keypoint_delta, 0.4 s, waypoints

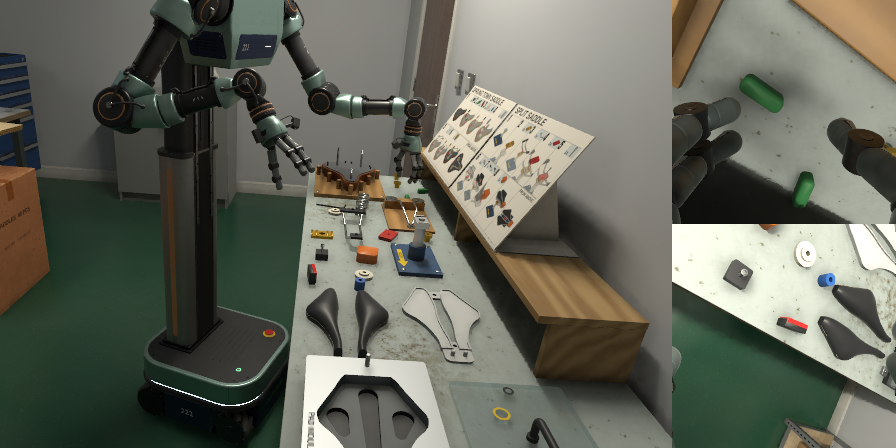R -76 349 1142, 49 83 -28, 48 -52 -71, 126, tips 0 -75 146, 12 74 147, -12 74 147. L 288 475 1672, 0 100 0, -54 0 84, 53, tips 0 36 146, 12 -34 147, -12 -34 147. Base. Camera 557, 3 38 93, 100 -9 0

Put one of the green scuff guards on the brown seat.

R499500500i500500500m500500500 L511504486538500517464501485t500500500i500499500m500499500 B500500499
